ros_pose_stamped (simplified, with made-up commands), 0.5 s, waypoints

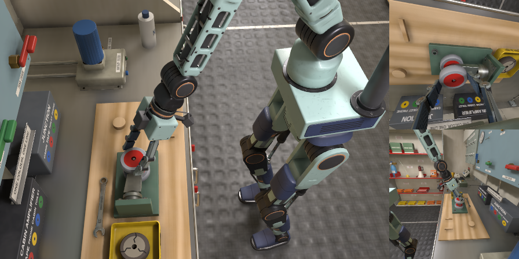R 540 129 108, 47 12 -87, -25 97 0, 74. Base. Camera 480 681 1010, -10 -56 -82, -98 18 0
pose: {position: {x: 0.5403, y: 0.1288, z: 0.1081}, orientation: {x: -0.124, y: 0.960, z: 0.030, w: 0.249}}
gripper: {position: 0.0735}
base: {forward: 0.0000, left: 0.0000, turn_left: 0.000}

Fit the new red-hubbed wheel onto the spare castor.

pose: {position: {x: 0.5403, y: 0.1288, z: 0.0979}, orientation: {x: -0.124, y: 0.960, z: 0.030, w: 0.250}}
gripper: {position: 0.0644}
base: {forward: 0.0000, left: 0.0001, turn_left: 0.000}
